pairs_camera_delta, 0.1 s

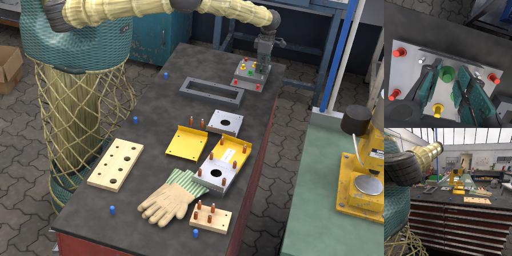R 313 -270 2208, -6 79 62, -31 57 -76, 31. Base. Camera 1214, 7 -78 -62

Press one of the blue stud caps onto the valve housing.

position x=+0 y=+0 z=+1 rotation rx=-0.1 ry=-0.1 rz=+0.0 grip=+1 | base forward=+0 left=+0 turn_left=+0.0
